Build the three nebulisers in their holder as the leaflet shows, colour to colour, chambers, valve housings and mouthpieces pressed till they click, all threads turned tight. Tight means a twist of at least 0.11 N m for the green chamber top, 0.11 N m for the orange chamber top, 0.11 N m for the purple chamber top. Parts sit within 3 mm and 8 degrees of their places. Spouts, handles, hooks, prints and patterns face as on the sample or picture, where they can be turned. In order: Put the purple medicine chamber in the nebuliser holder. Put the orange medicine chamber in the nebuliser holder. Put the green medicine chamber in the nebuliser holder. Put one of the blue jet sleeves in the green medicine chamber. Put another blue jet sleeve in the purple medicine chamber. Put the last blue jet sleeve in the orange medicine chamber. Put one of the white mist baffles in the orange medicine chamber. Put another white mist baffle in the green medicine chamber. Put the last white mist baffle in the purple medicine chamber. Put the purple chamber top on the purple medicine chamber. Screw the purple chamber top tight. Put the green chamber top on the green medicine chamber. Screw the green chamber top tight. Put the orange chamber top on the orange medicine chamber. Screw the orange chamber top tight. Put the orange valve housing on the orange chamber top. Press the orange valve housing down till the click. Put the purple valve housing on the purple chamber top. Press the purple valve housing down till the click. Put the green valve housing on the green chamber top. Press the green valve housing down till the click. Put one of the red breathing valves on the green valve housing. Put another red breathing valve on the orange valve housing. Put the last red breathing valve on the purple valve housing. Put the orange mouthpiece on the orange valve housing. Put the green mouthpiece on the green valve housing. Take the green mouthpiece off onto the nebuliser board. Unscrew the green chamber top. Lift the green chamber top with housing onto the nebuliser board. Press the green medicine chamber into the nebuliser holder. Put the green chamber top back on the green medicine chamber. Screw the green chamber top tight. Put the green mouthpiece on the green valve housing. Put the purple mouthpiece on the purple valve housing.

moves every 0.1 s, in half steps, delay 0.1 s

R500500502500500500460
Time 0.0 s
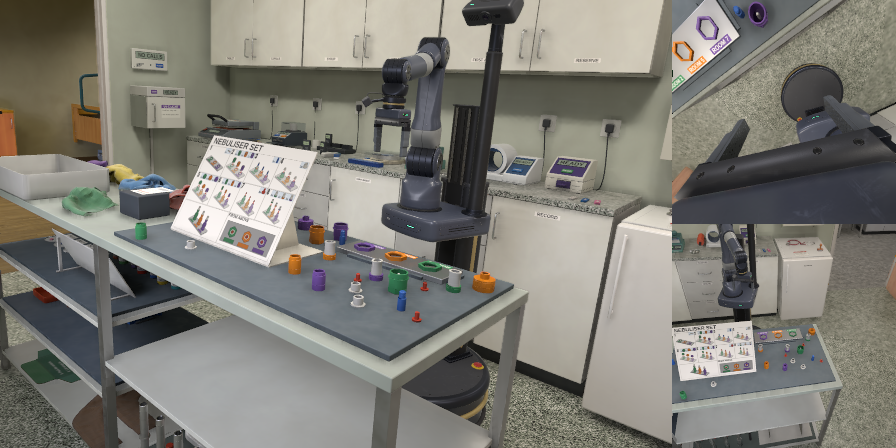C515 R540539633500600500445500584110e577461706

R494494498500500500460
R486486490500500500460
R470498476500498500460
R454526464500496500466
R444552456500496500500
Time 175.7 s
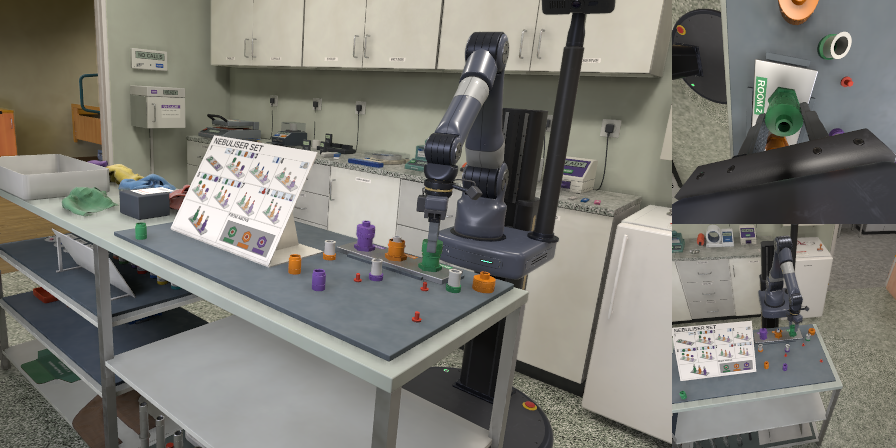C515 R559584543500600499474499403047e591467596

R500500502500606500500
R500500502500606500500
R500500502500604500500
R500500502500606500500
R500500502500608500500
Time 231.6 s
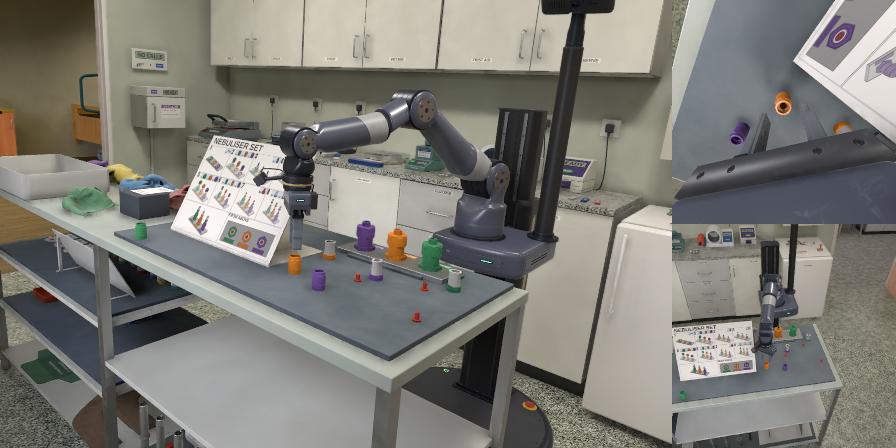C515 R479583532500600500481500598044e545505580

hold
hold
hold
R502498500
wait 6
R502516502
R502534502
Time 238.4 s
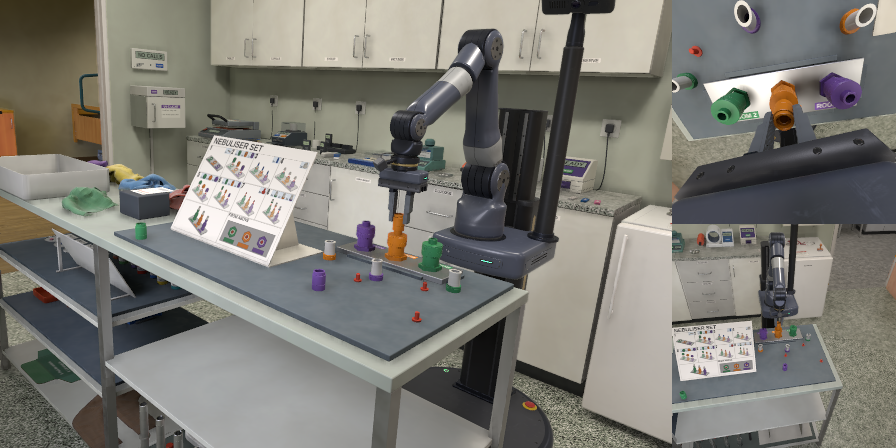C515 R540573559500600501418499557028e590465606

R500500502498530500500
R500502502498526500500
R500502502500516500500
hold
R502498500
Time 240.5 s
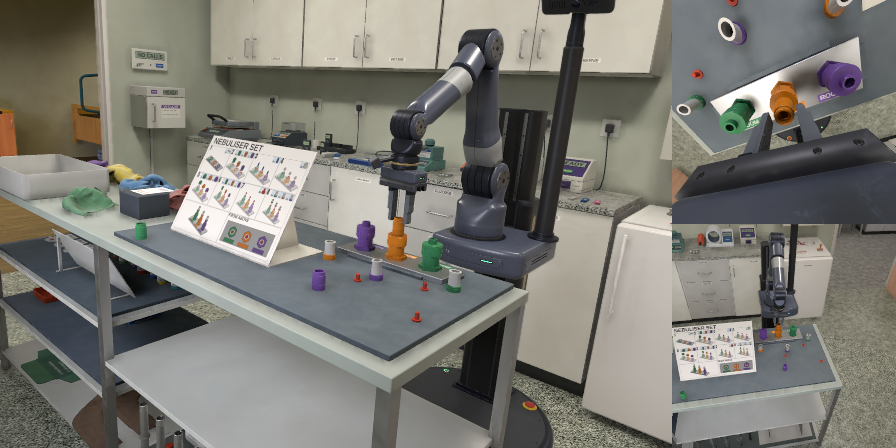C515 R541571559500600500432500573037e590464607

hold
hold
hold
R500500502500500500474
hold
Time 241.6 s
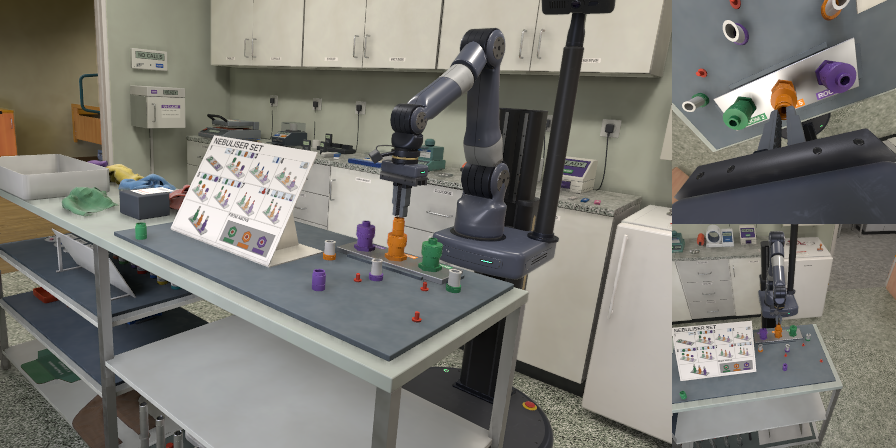C515 R541569559500600500432500573011e592464608

R500514500
R500518500
R500522502
R500530502
R500532502500500498500
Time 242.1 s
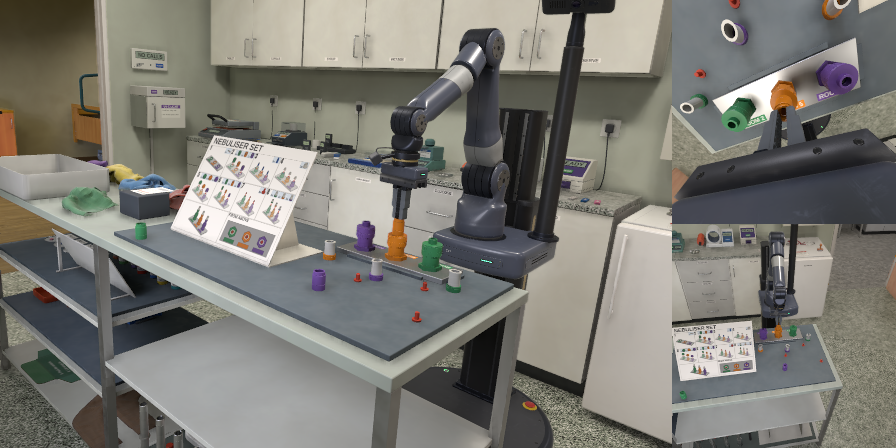C515 R540570559499600500432500573011e591464607

hold
hold
hold
R500520502
R500508502
R500498502
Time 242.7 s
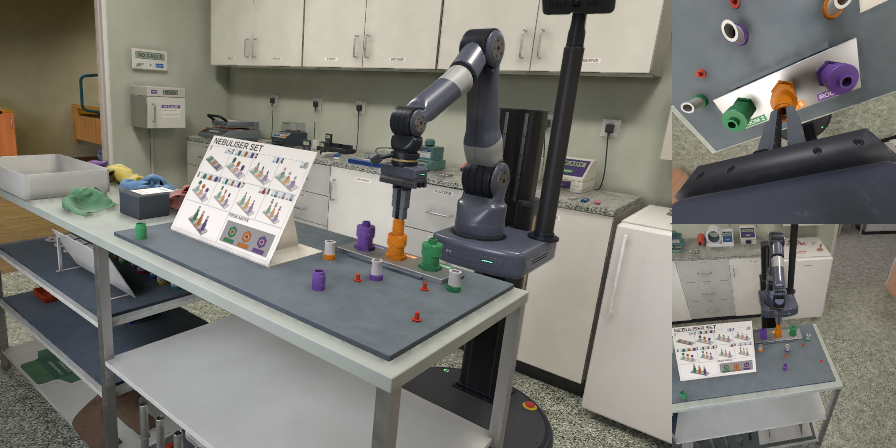C515 R540570559500600499432500573011e591464607

R500488500
R500486500
hold
hold
hold
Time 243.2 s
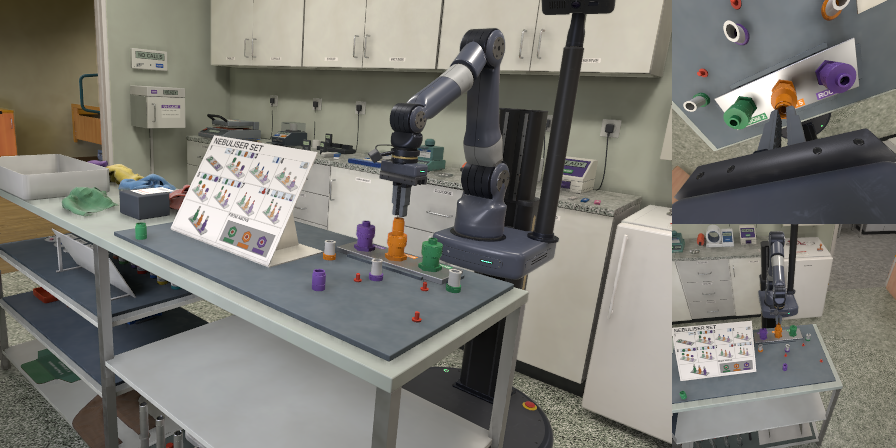C515 R540568559500600500432500573011e591464608

hold
hold
R500502502
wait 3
R492488492500500500534
R482478482
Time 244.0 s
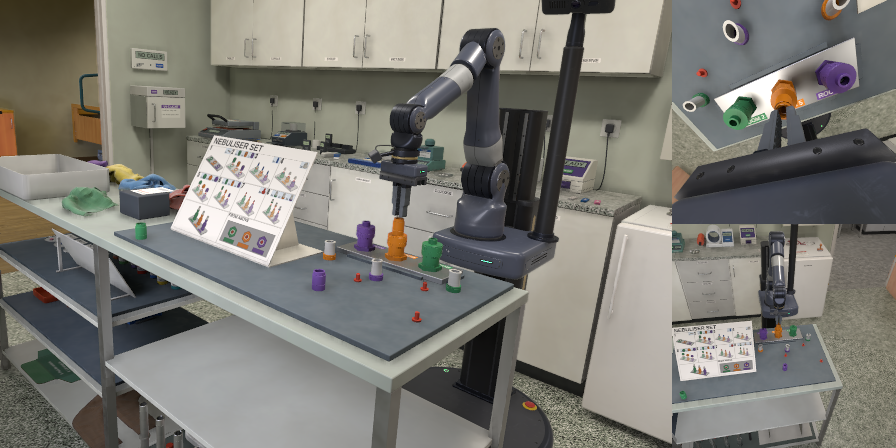C515 R540569559500600500432500573011e591464608

R462486462
R444498442500502500500
R434510428
R432516426
R432522426
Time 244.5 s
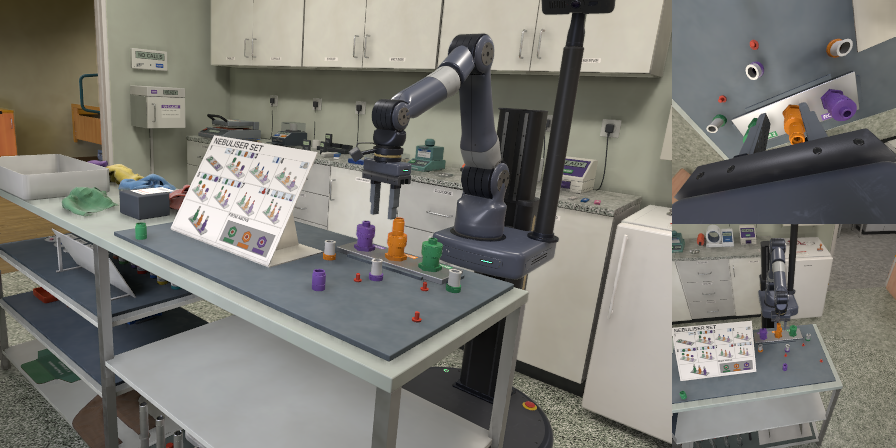C515 R527567545501600500433500574045e582469599

R432524428498502502500
R432526428
R430526428
R432528430500502500500
R434528428
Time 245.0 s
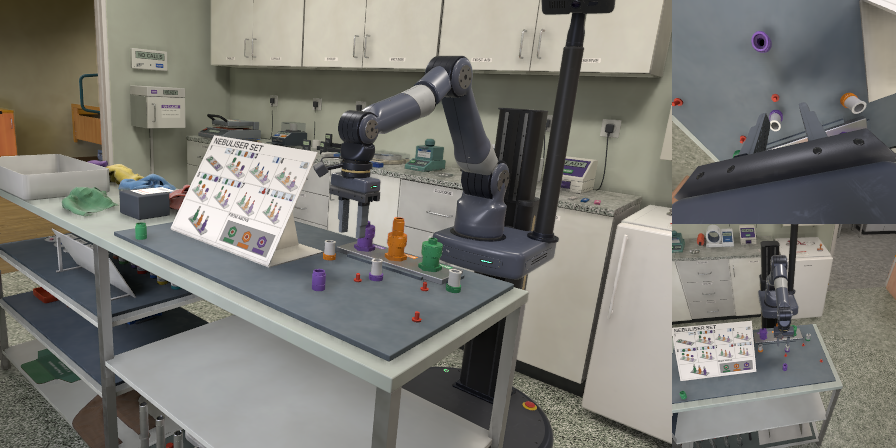C515 R510573527500600500433500574045e566484582

R438530434
R442530440
R458528458
R478522476
R492512492
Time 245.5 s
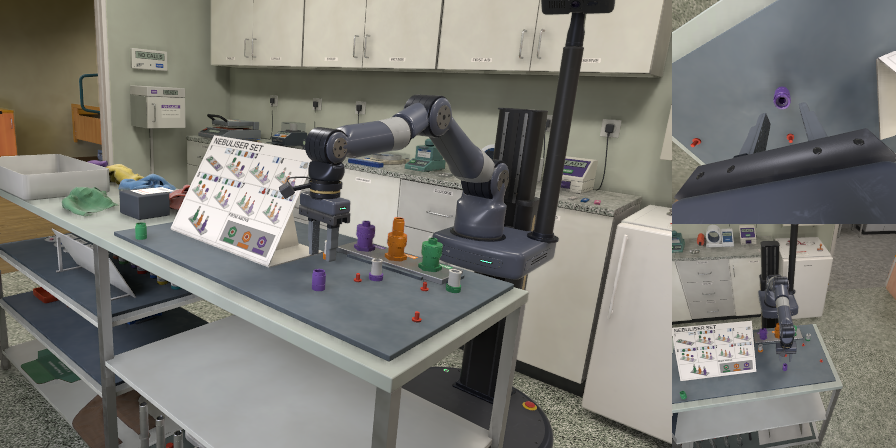C515 R495582510501600501434500575045e553508569

hold
hold
hold
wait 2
R502496502
hold
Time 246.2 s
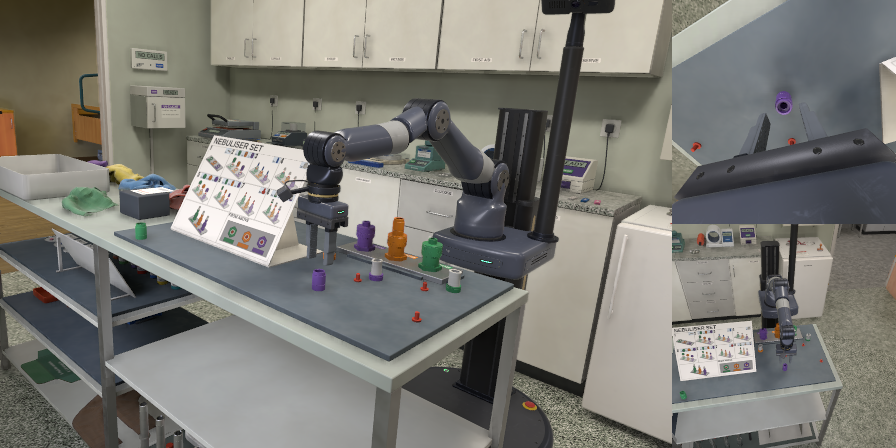C515 R494583509500600500434500575045e552510568

hold
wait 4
R500516502
R500534502
R500542502
R500538502498502500500
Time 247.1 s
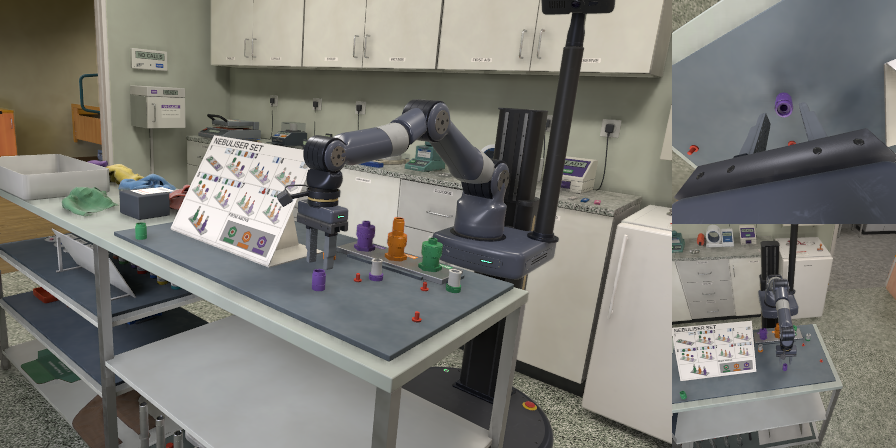C515 R494586509500600500434500575045e552511567

R502530502
R502520502
hold
hold
R500498502
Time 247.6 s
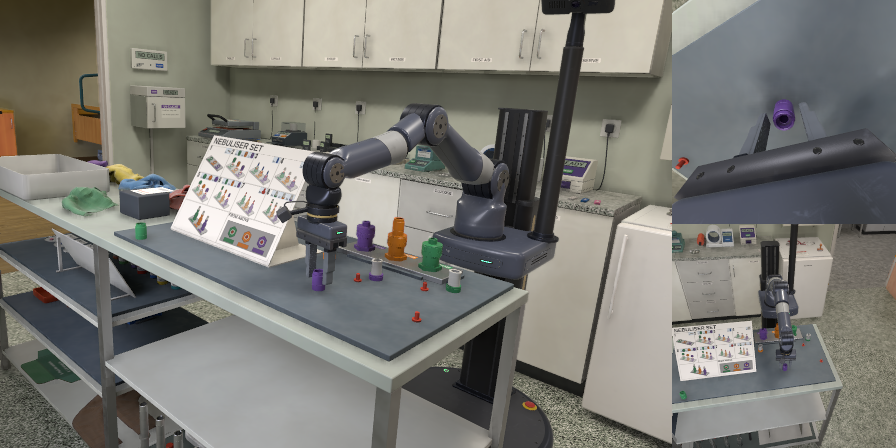C515 R494594509500600500434501576045e551513567

R500498502500500500472
hold
hold
hold
hold
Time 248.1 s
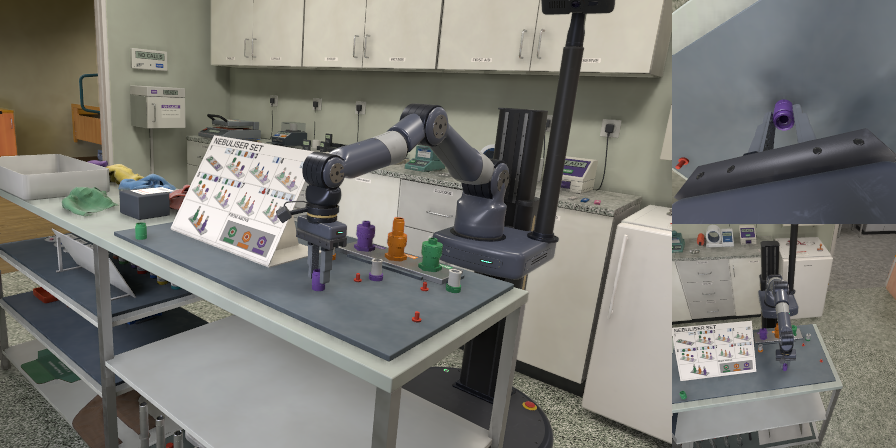C515 R494594509501600500434501576027e551513567

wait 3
R502482502
R502466506
R510456524500498500500
R520456548500496500500
R530456570500492500500
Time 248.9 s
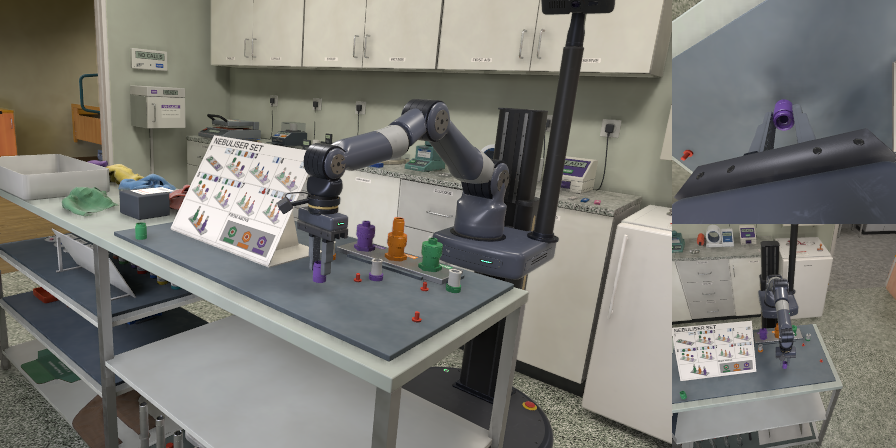C515 R494589511500600500434501575027e552509569

R537460586500488500500
R541464592500484500500
R541466594502484500500
R541468594502484498500
R541466596502484498500
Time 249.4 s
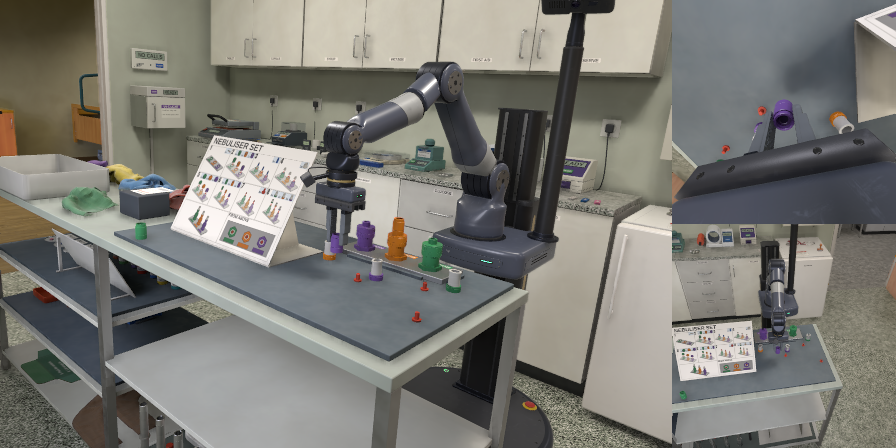C515 R504579532500600499426500567027e562486584

R541468594500484500500
R541468596500484500500
R541470596502484500500
R539474592502486500500
R537480588500488498500
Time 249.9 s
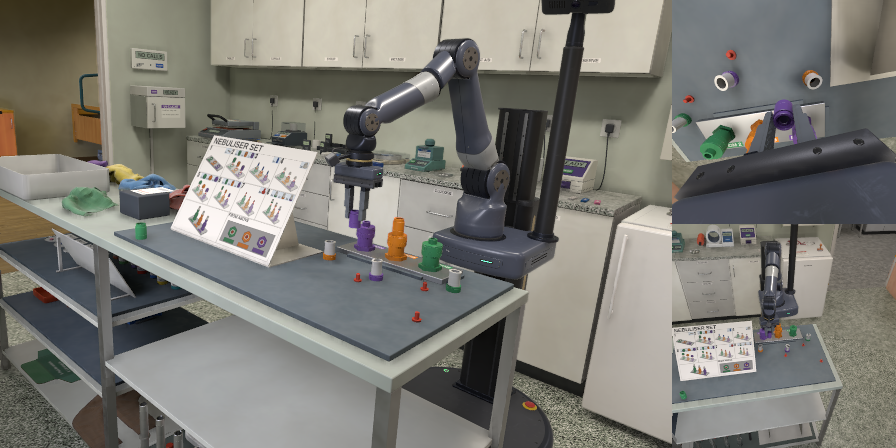C515 R514570558500600499417500555027e575471601

R534488580500490498500
R524502558
R514512534
R504512514502500500500
R502504504
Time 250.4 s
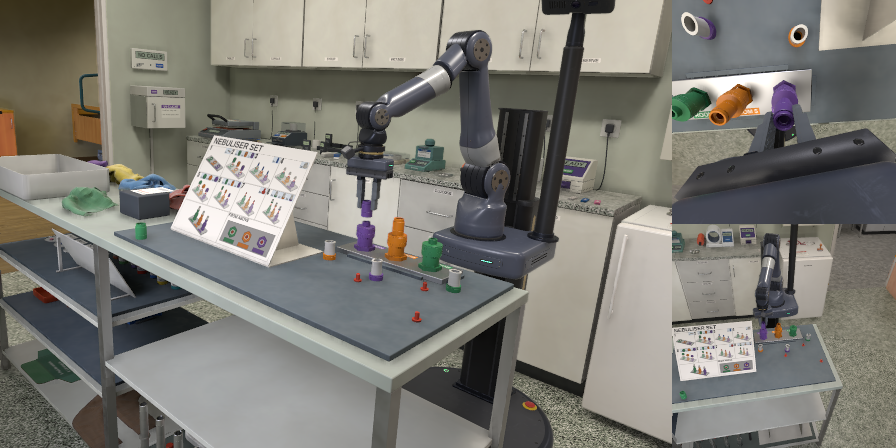C515 R521569576500600499413501549027e583466611

hold
hold
hold
hold
R500500500
hold
R500500500
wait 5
R500506500
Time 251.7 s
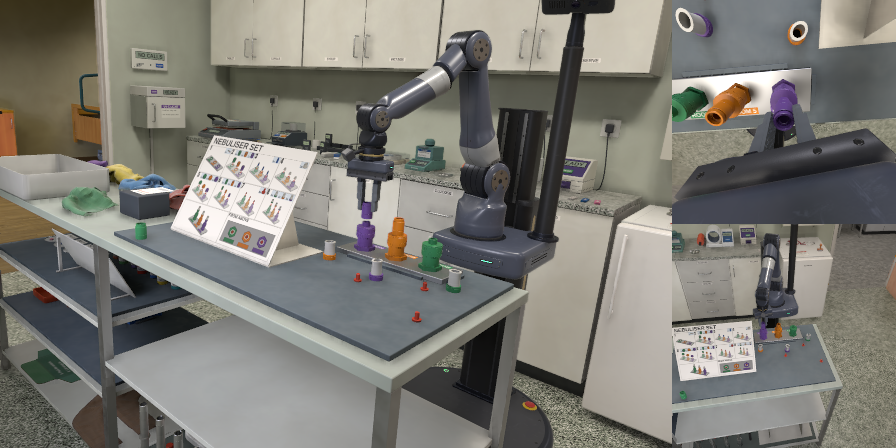C515 R522570576500600500413500549027e583466610

R500514500500502500500
R500512500500512500500
R500504502500524500500
R500500502500528500500
R500502500500528500500
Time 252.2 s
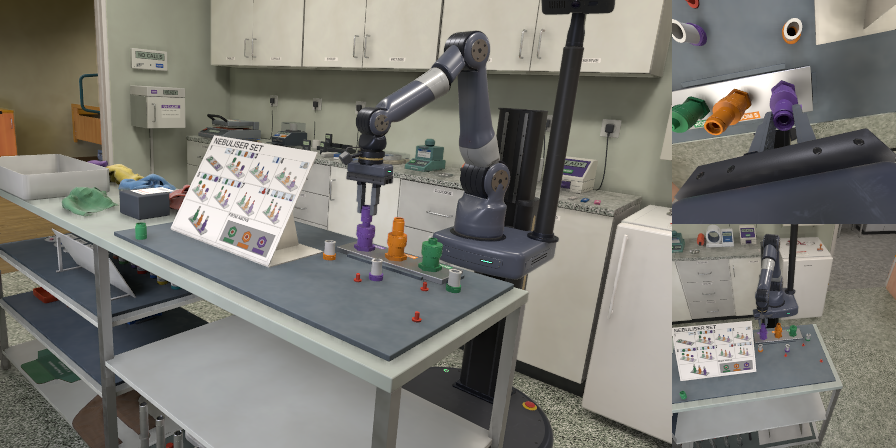C515 R521572576500600500418500557027e582466610

R500502500500530500500
R502500500500530500500
R502500502498528500500
R500500502500528502500
R500502502500528500500
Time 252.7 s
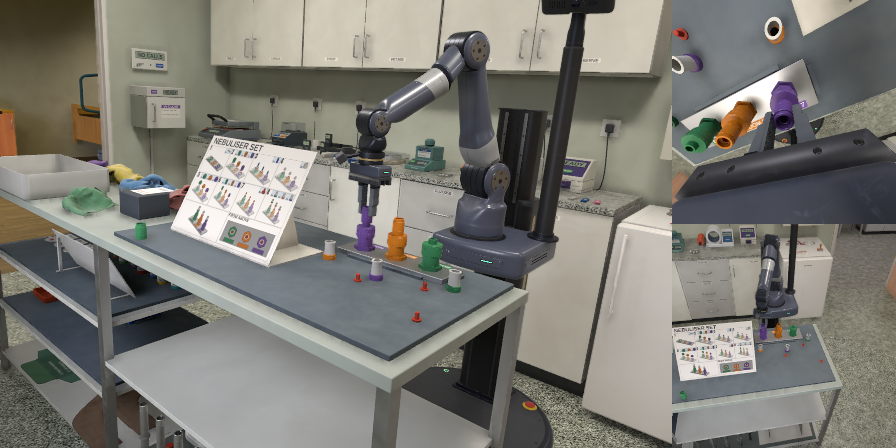C515 R522573576501600500438501579027e582466610

R500502500500526500500
R500500500500518500500
hold
hold
R500508502
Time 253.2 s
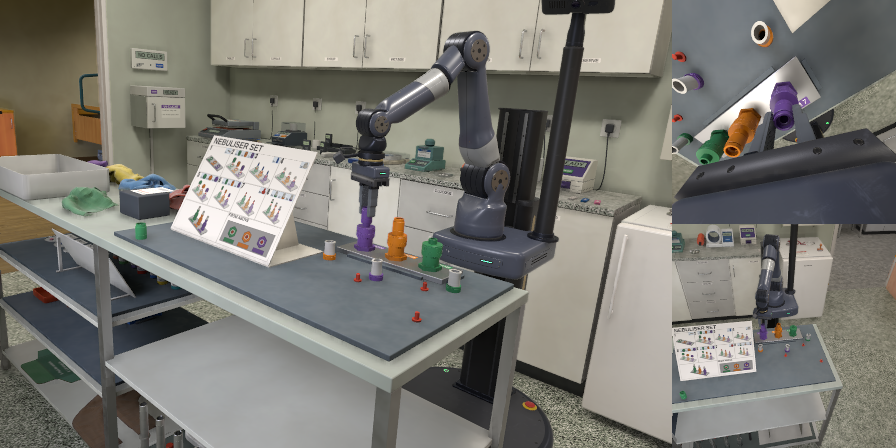C515 R522573576500600500452500588027e582466610

R500514502
R500510500
hold
hold
R500500502500500500510
hold
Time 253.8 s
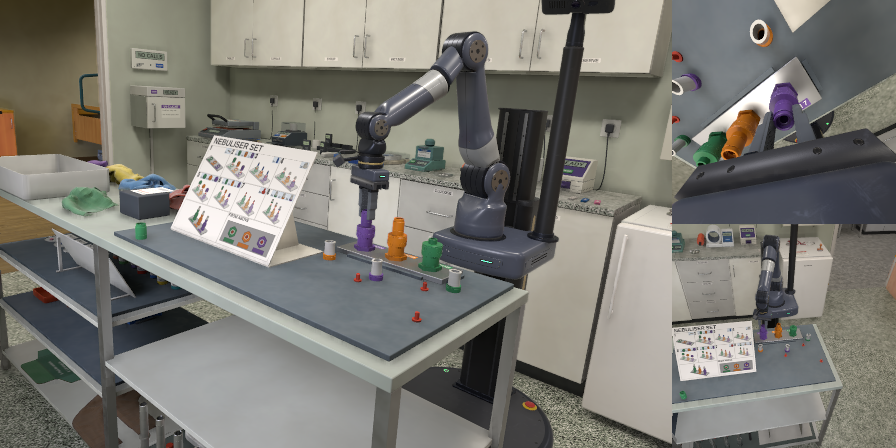C515 R521575576500600500452500587027e581467609

hold
hold
R502498500
R502486500
R500474500
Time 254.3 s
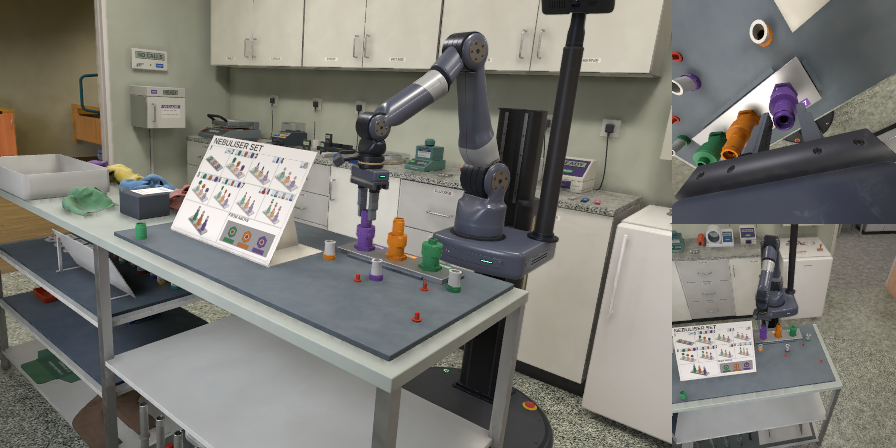C515 R522575576501600500452500587037e581467609

R500470502
R500474502
R500484502
hold
R500498500
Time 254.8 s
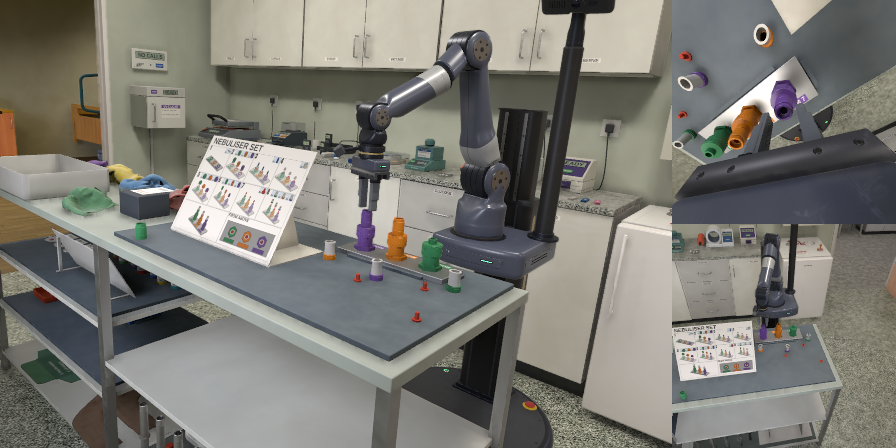C515 R522569576501600500451500587037e583466611

R500498500500500502474
hold
hold
hold
hold
hold
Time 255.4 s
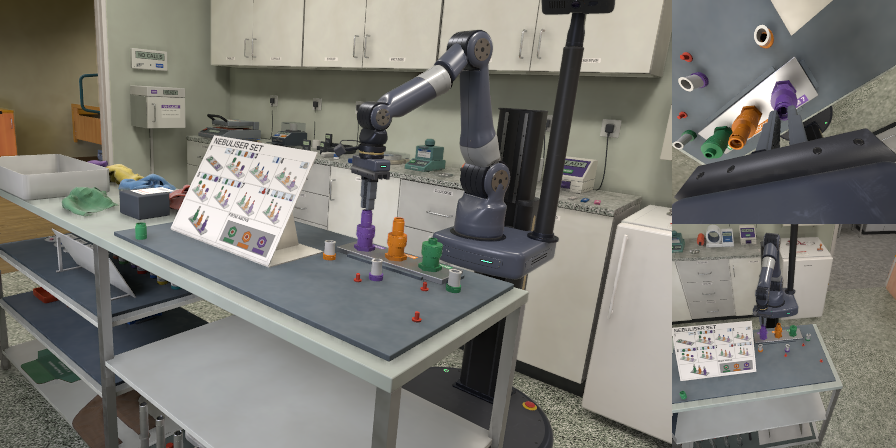C515 R521569576500600500452500587011e584465611

hold
R500506500
R500512500
R502516502
R502520502
R502526502
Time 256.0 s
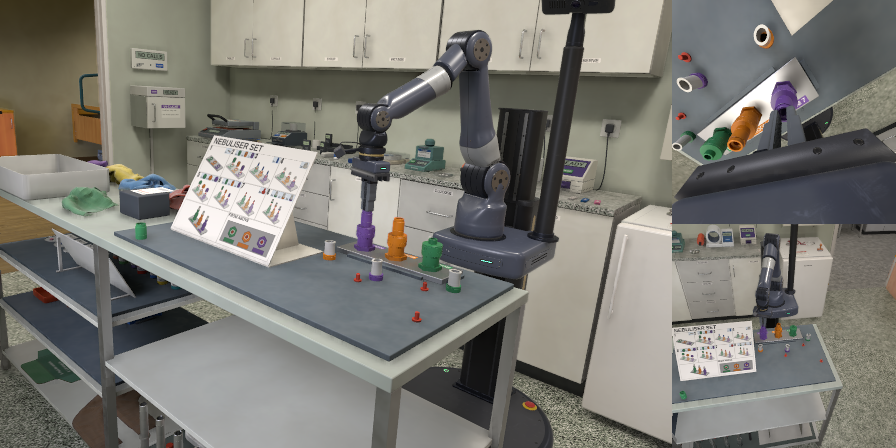C515 R521570576499600500451500587011e583466610

R500532502500500498500
R500532502
hold
hold
R502520502
R502508502
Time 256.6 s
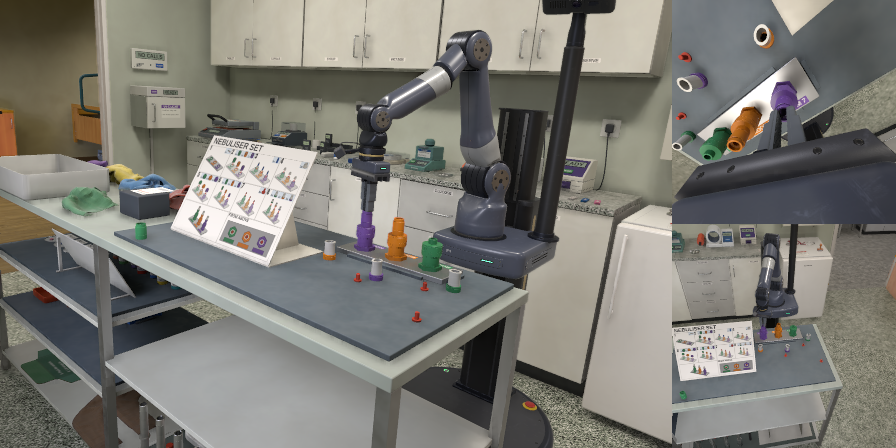C515 R521570576499600499451500587011e583466610

R502498502
R500490502
R500488500
hold
hold
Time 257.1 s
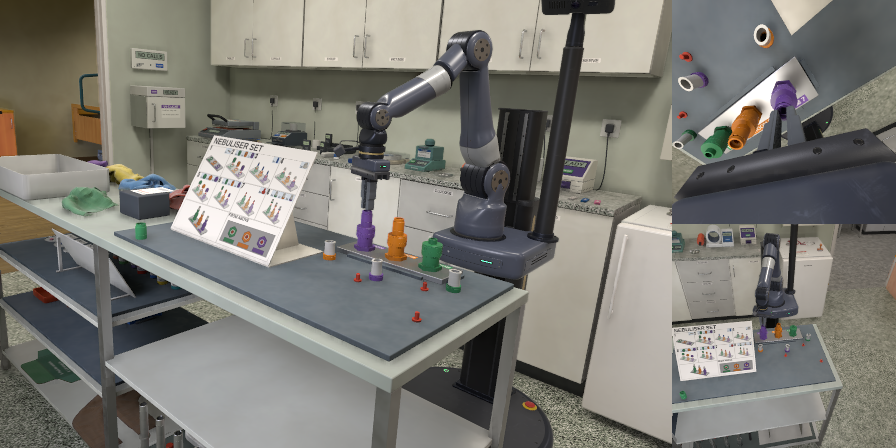C515 R522569576500600500451500587011e584466611

hold
R510490508
R522478516
R540464524
R552454530
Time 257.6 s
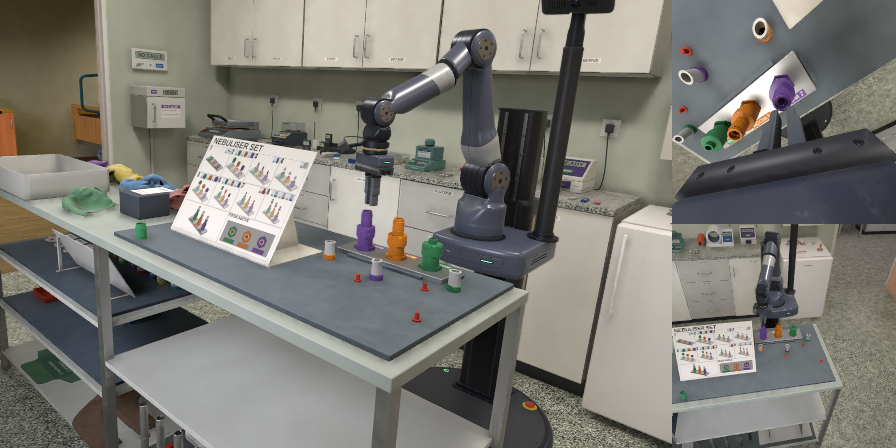C515 R525566578500600500451500587011e587464613

R558450536
R552454534
R540464526
R526478516
R512490508
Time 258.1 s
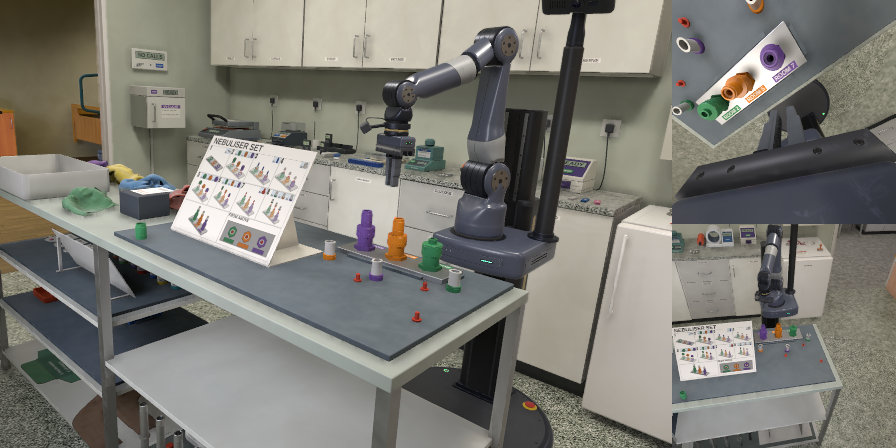C515 R538554586500600499451500587011e604461622

hold
hold
hold
R500500502 B500501500
B500507500
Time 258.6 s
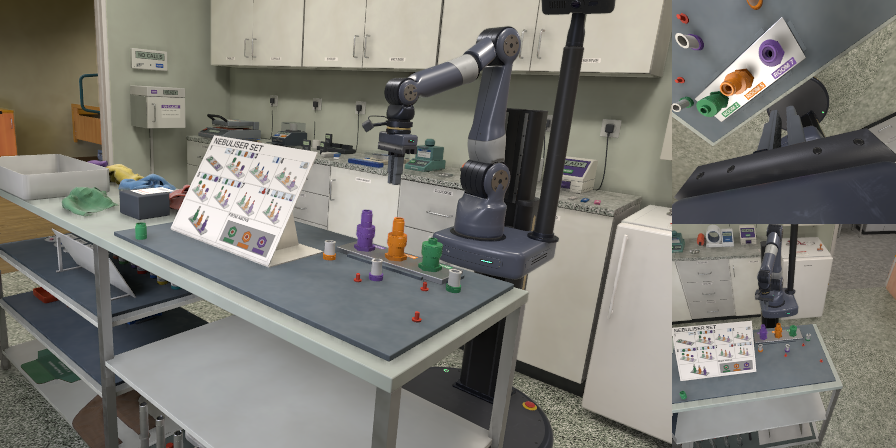C515 R539553586500600500451500587011e606461623

B500518500
B499531499
B499542499
B499551499
B499558499
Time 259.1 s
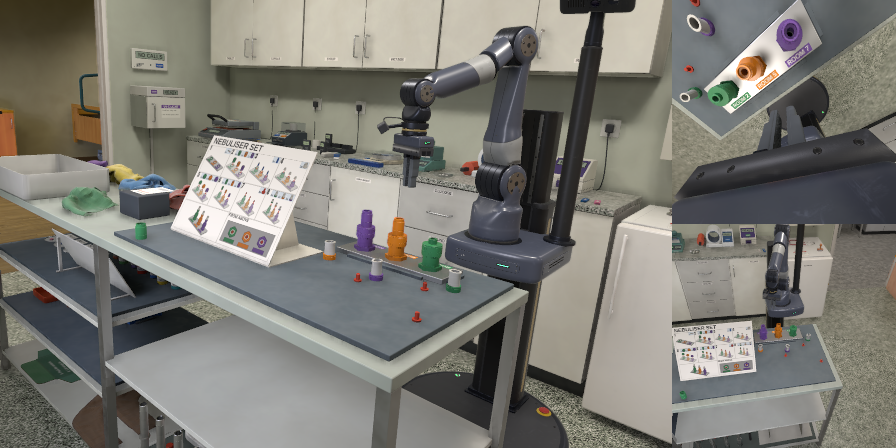C515 R550553577500600500452500588011e615461616

B499562499
B499564499
B499562499
B499557499
B499550499
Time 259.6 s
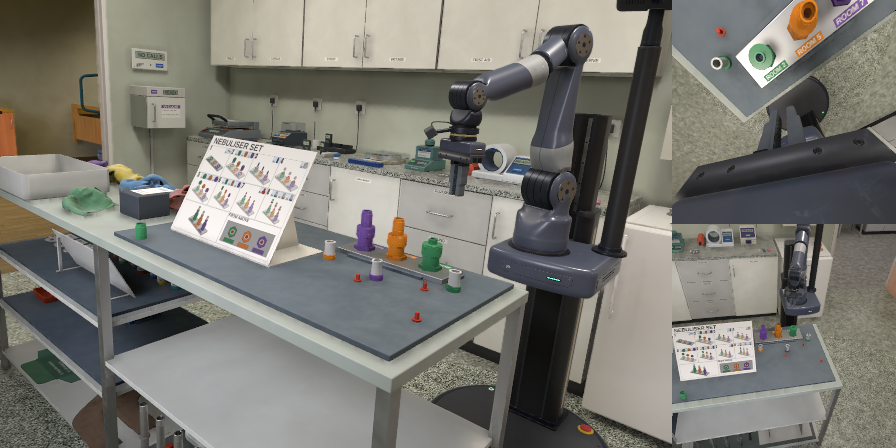C515 R576553555500600500452500588011e641461594

B499543499
B499532499
B500519499
hold
B500503496
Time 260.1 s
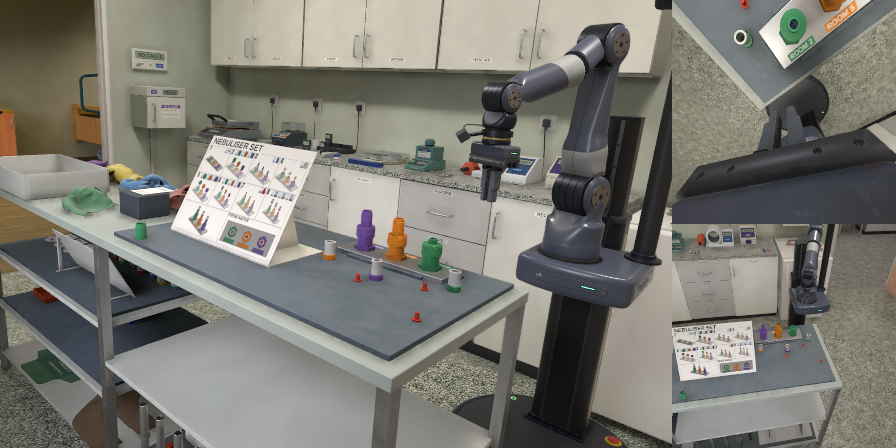C515 R589553544500600500452500588011e656461581

B500506489
B500511482
B500516475
B500520469
B501523463
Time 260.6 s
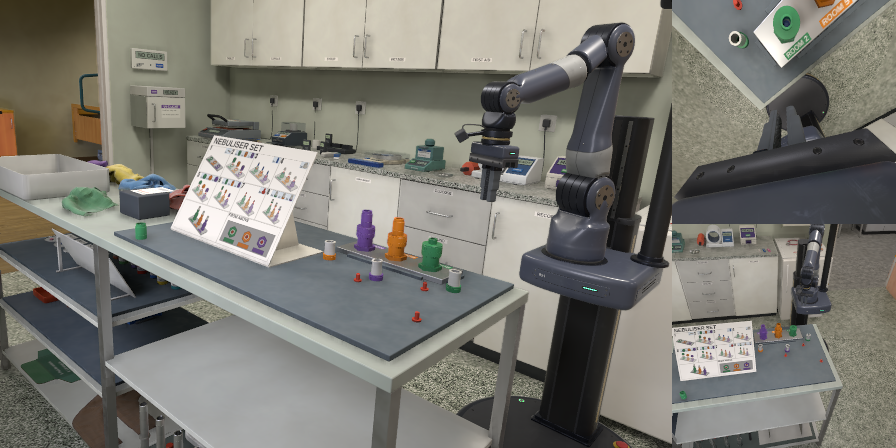C515 R590554546500600500458500591011e659461579

B501527456
B501530450
B501534445
B502537440
B502540436
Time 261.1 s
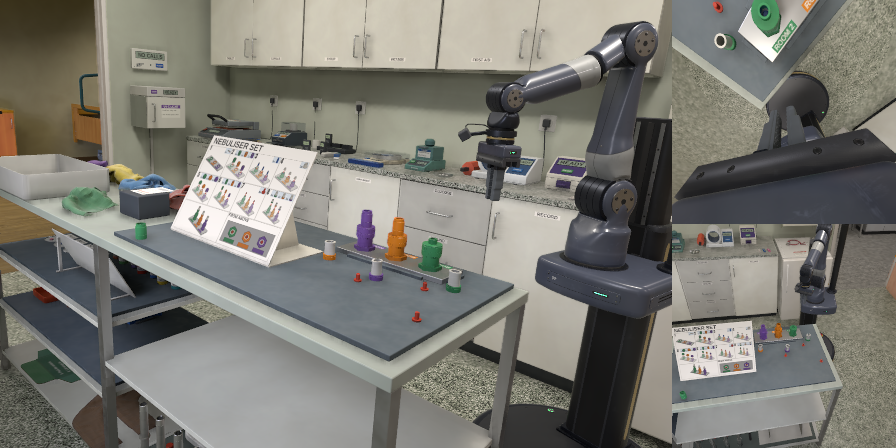C515 R594553550500600500475500597011e667461570

B502543430
B503545427
B503547424
B503549420
B503550418
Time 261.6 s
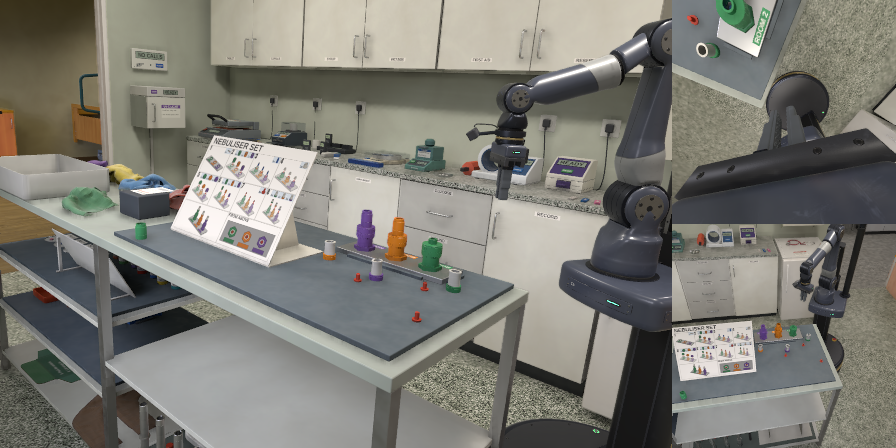C515 R600554554500600500502500600011e676461554

B504550417
B504551417
B504552415
R500500498 B503551417
B503551417
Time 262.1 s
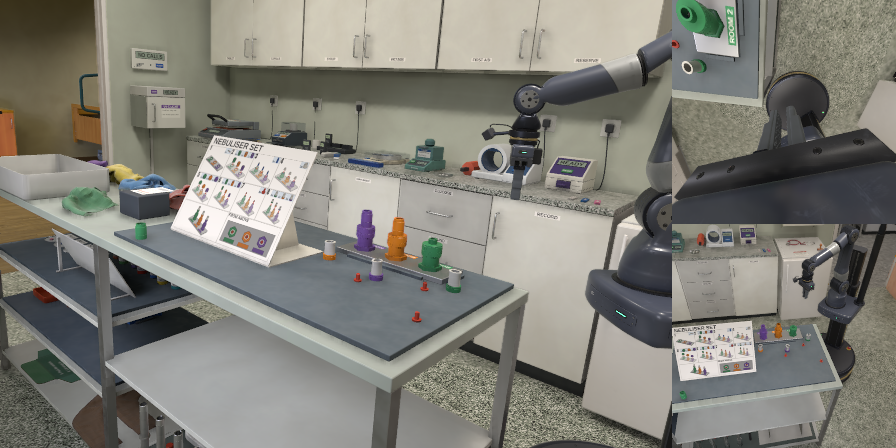C515 R609553556500600500534500594011e681461533

B504551418
B504550419
B503549421
B503547423
B503544427
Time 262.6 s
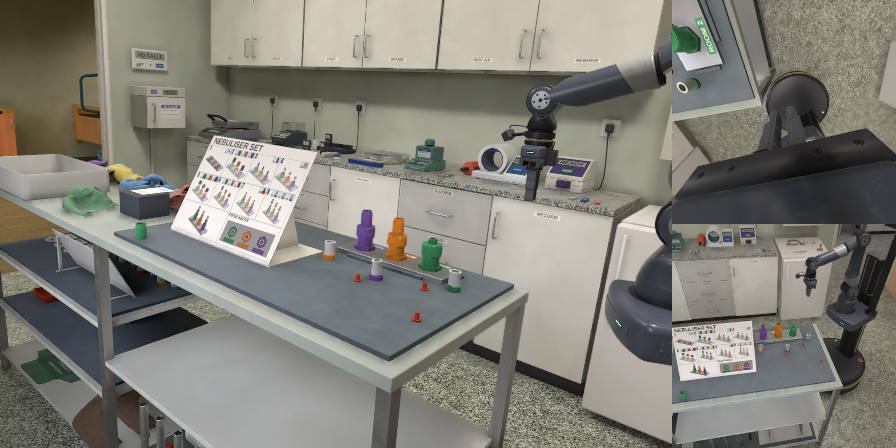C515 R617554556500600500558500581011e680461511

B503542431
B502540435
B501537441
B501534444
B501530451
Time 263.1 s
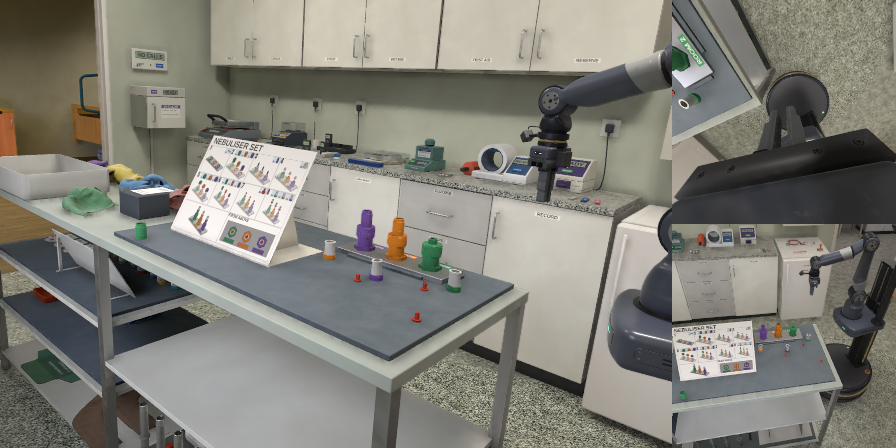C515 R624554554500600500577500564011e673461495

B501526457
B501523462
B501519469
B500515476
B500511482
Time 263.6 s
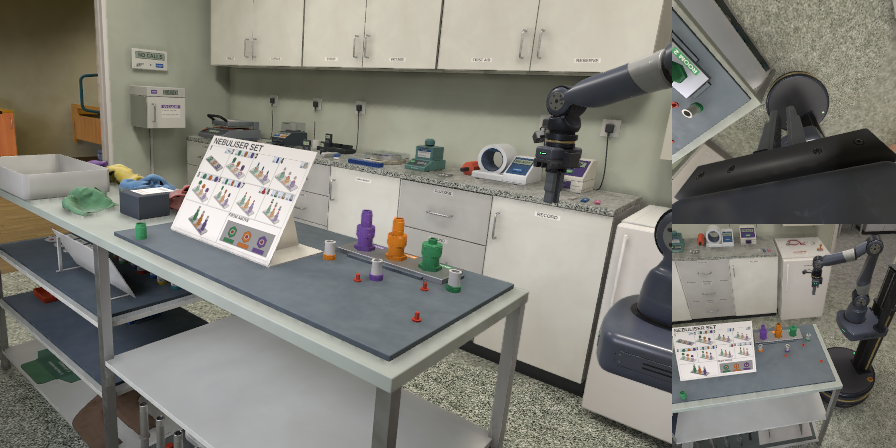C515 R628554552500600500586500550011e667461486

B500507489
hold
B500505500
B500512501
B500521500
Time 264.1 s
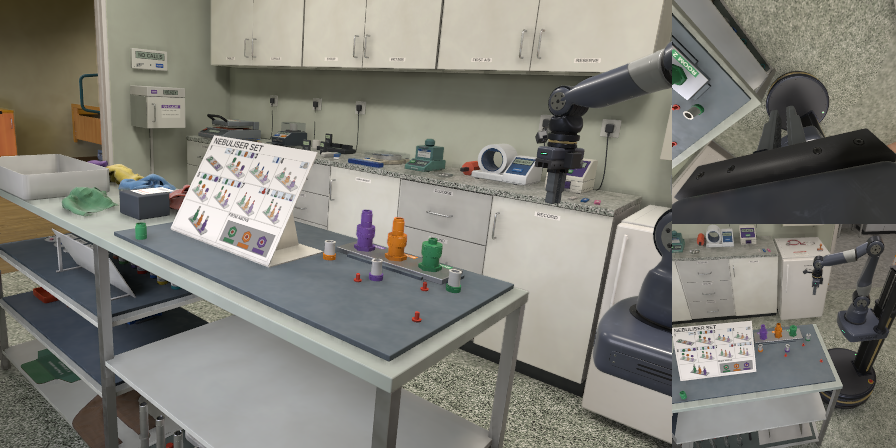C515 R629554551500600500588500548011e665461483

B500528500
B500535500
B500543500
B500550499
B500555499
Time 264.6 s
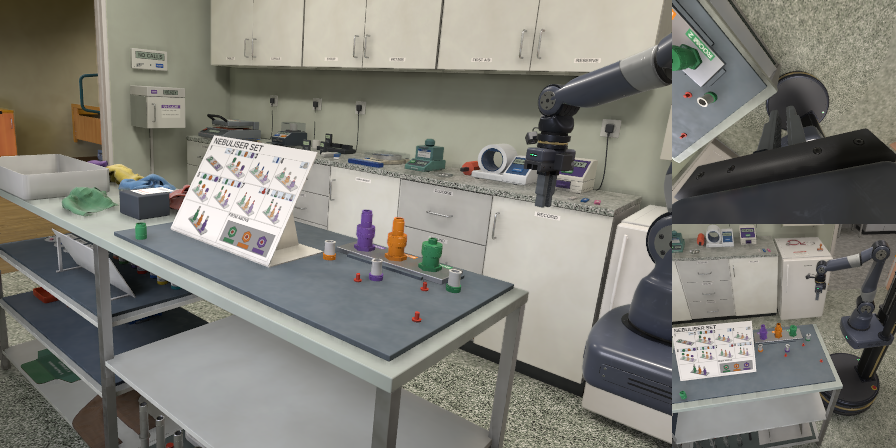C515 R616554536500600500588500548011e654461471

B500560500
B500564500
B500567500
B500570499
B500570499
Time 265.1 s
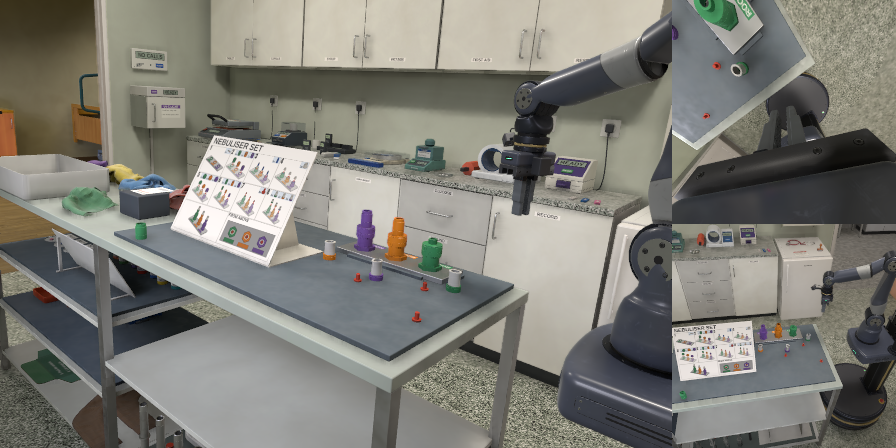C515 R596554513500600500588500548011e632461446

B500572499
B500569500
B500569500
B500567500
B500562500
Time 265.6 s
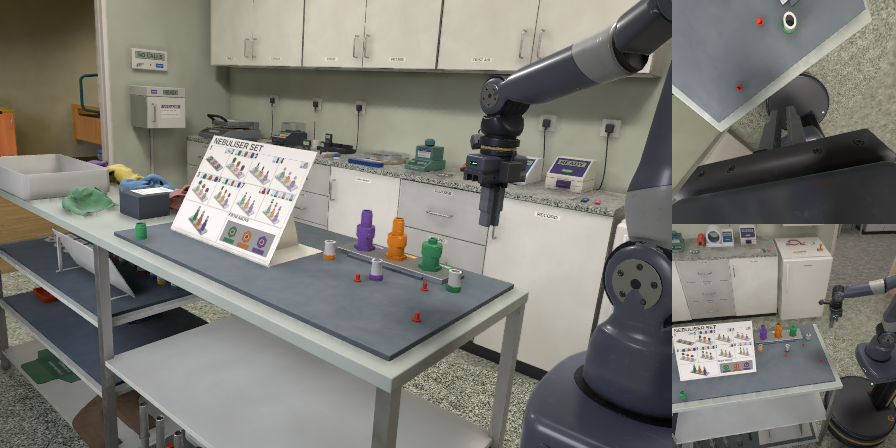C515 R568554482500600500588500548011e607461417

B500559499
B500553499
B500548500
B500541500
B500534500
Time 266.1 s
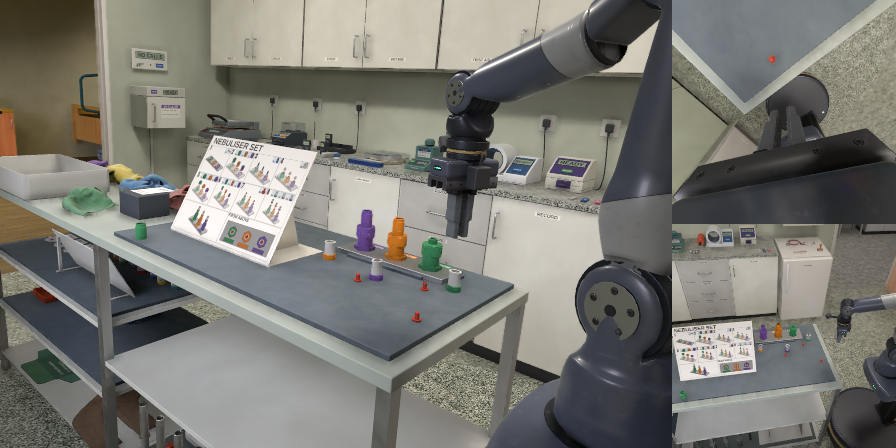C515 R549553459500600500588500548011e587461394

B500527500
B500520500
B500511500
hold
hold
